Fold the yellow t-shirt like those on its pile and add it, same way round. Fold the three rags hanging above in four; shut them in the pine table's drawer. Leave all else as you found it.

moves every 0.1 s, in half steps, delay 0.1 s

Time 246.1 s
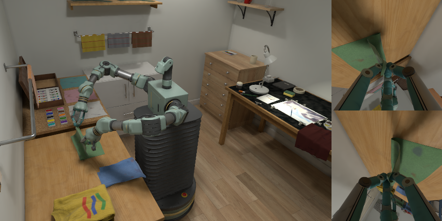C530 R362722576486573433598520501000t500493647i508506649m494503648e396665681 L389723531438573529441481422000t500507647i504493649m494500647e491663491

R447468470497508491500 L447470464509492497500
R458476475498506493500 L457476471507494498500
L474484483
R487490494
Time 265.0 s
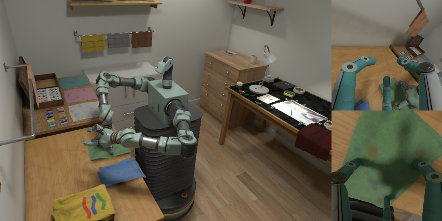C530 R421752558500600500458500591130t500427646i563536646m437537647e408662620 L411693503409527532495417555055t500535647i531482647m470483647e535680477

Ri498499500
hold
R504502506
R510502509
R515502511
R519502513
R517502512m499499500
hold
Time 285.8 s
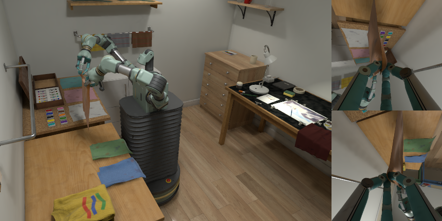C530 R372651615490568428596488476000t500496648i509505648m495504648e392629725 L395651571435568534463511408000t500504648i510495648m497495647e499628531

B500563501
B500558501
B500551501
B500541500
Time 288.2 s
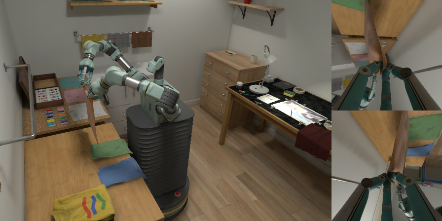C530 R381654584490568428596488476000t500496648i509505648m495504648e404631693 L404654539435568534464512408000t500504648i510495648m497495647e508631500

R454520479499502497500 L453520476
R454522479 L453520476
R454524479 L455522477
R454524479 L455524477
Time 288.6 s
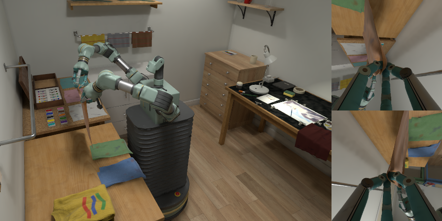C530 R373657580491568427596487475000t500496648i509505648m495504648e400633688 L396657535435568534464513408000t500504648i510495648m497495647e502633500

R455526477 L455524477498500499500
R455526477501500503500 L456526475
R455526477 L455526477
R456528479 L457528477498500499500
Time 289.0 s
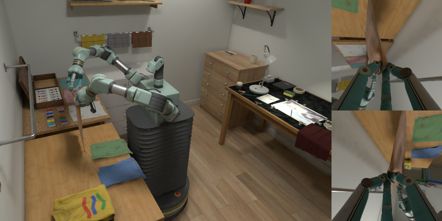C530 R366662576490568428596487475000t500496648i509505648m495504648e396636683 L389662531436568534464513408000t500504648i510495648m497495647e495635499

R456530479501500503500 L457528477
R458530480 L459530478
R464526482501500503500 L464526482497500501500
R473520487 L473520485497500501500
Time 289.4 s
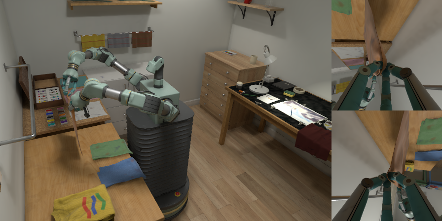C530 R359667572490569428596488475000t500496648i509505648m495504648e393639679 L382667528436569534464512408000t500504648i510495648m497495647e489639499

R484512492 L486510491
L495504496
hold
hold
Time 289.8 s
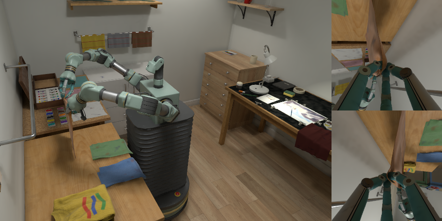C530 R357669571490569428596489475000t500496648i509505648m495504648e392640677 L380668526436569534464511407000t500504648i510495648m497495647e487640499

hold
hold
hold
hold
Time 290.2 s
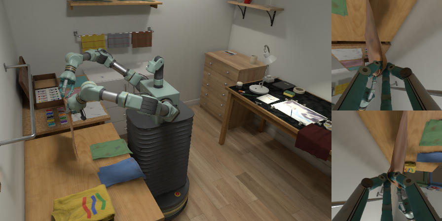C530 R356669571489569428596489475000t500496648i509505648m495504648e392641677 L379668526436569534464511407000t500504648i510495648m497495647e487640500

hold
hold
hold
hold
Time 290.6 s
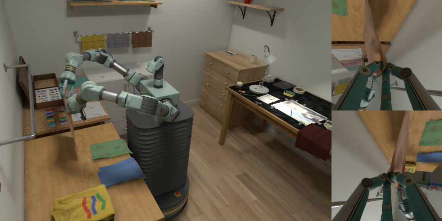C530 R356669571489569428596489475000t500496648i509505648m495504648e392641677 L379668526436569534464511407000t500504648i510495648m497495647e487640500

hold
hold
hold
hold
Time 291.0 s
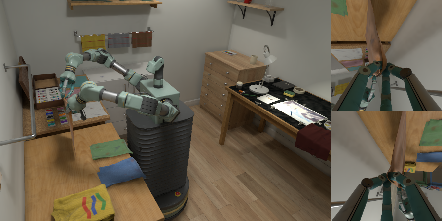C530 R356669571489569428596489475000t500496648i509505648m495504648e392641677 L379668526436569534464511407000t500504648i510495648m497495647e487640500

hold
hold
hold
hold
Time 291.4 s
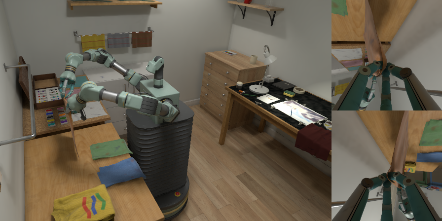C530 R356669571489569428596489475000t500496648i509505648m495504648e392641677 L379668526436569534464511407000t500504648i510495648m497495647e487640500

hold
hold
hold
hold
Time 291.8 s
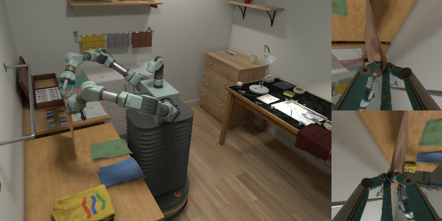C530 R356669571489569428596489475000t500496648i509505648m495504648e392641677 L379668526436569534464511407000t500504648i510495648m497495647e487640499

hold
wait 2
R502506501 L502506501
R500516500502498501500 L501518498498502499500
R495532496501498503500 L496534494
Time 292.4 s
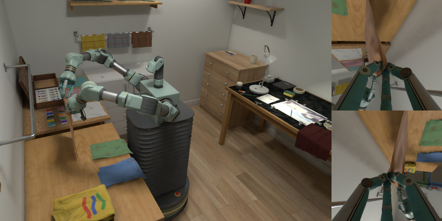C530 R356670571490569428596489475000t500496648i509505648m495504648e392641677 L379669526436569534464511407000t500504648i510495648m497495647e487640499

R489542494503498503500 L490544492496504501500
R484550492503498505500 L485550489
R478550491503496505500 L479552487494504500500
R475550487503496505500 L475550486
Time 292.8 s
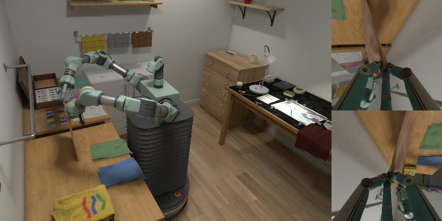C530 R354677570489570429597491476000t500496648i509505648m495504648e390644676 L377677525436569534462509408000t500504648i510495648m497495647e485644498

R471548486 L471548484494502500500
R469546486503498505500 L470546484493502502500
R467546485502496507500 L468544483492504504500
R465544484503496509500 L468544483492504504500
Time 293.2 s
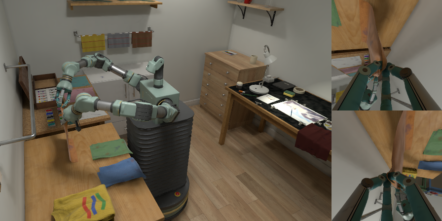C530 R349685567489570429597493478000t500496648i509505648m495504648e387649672 L372685522437570532460506408000t500504648i510495648m496495647e480648497

R465544484501496509500 L466542482492504504500
R463540484501496509500 L464542482492504504500
R463542484502496507500 L465542480
R461540483502496507500 L465542480493502502500
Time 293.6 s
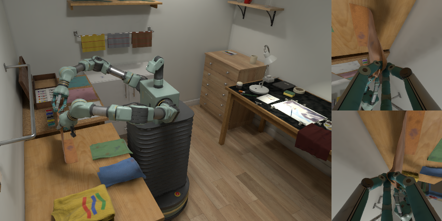C530 R342693564488570430598498481000t500496648i509505648m495504648e384654668 L365693519436570531458502409000t500504648i510495648m496495647e475653498

R464542482502498507500 L465542480493502502500
R464540482502498507500 L465542480492504504500
R464542482501496509500 L464540482492504504500
R463542484501496509500 L465542480492504504500
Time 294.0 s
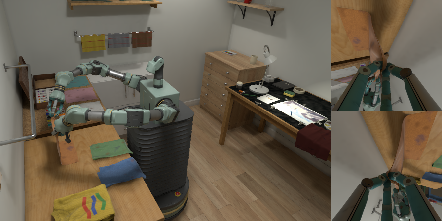C530 R337699561487570430598501483000t500496648i509505648m495504648e382659663 L360699516436570530456499410000t500504648i510495648m496495647e469658499

R465544484501494509500 L466542482491504503500
R465542484503494509500 L466544482491506503500
R465542484503494509500 L468542483491506503500
R466542482503496509500 L468544483491506503500
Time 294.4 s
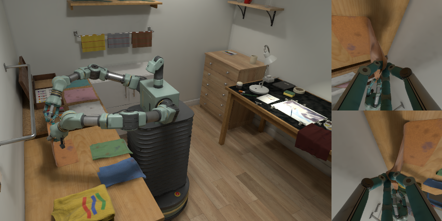C530 R331707558486571431599506486000t500496648i509505648m495504648e381665657 L354707513436571529453494412000t500504648i510495648m496495647e463664501

R466542482501496509500 L466542481492504504500
R468544483501496509500 L466542482492504504500
R467542485501496509500 L468542481492504504500
R472536489502496507500 L473538487492504504500
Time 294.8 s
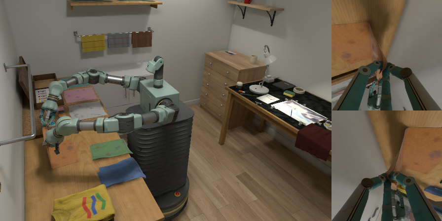C530 R325714555484571431599511489000t500496648i510505648m496505648e380671650 L348714510435571528451490413000t500504648i510495648m496495647e457670504

R480528491502496507500 L480528489493504502500
R489516496 L489516494495502503500
hold
hold
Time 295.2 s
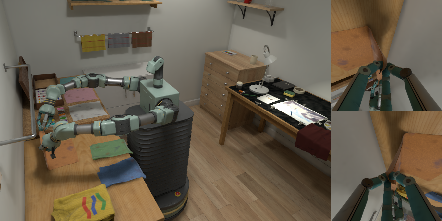C530 R322718553484571431599513491000t500496648i510504648m496505648e381675646 L345718508435571527450487415000t500504648i510495648m496495647e453674506

hold
hold
L504498501
R503498503
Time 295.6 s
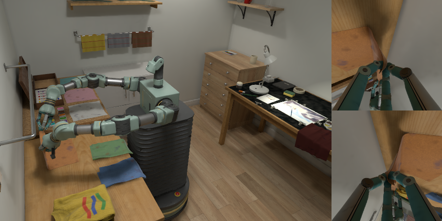C530 R322718553484571431599514491000t500496648i510504648m496505648e381675646 L345718508435570527450486415000t500504648i510495648m496495647e453674506

hold
hold
hold
hold
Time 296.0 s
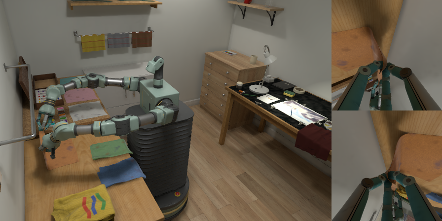C530 R322718553484571431599514491000t500496648i510504648m497505648e381675646 L345718508435570527450486415000t500504648i510495648m496495647e453674506

hold
hold
hold
hold
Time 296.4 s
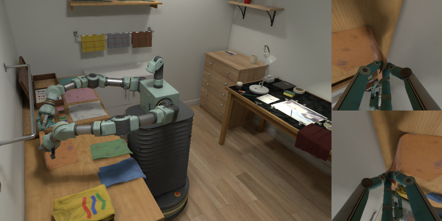C530 R322718553484571431599514491000t500496648i510504648m497505648e380675646 L345718508435570527450486415000t500504648i510495648m496495647e453674506

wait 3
R507502504 L511502504498502499500
R511510506499498502500 L518510508496502501500
R520520511501496504500 L529520514493504502500
R525528514502494507500 L536526518492506504500
R532532519501492509500 L542530520492508504500e533498471
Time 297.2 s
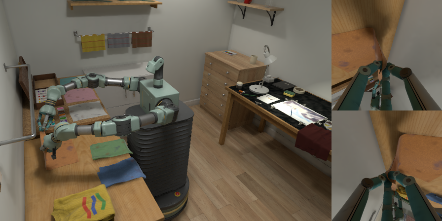C530 R323720554484571431599515492000t500496648i510504648m497505648e380676649 L347720509435571527449484416000t500504648i510495648m496495647e457674503

R535534520501490509500 L545532523493510502500
R541534522501490509500 L545534523491510501500
R543534523504490508500 L545536523491510501500
R545536523504490508500e496500530 L543536523491510501500
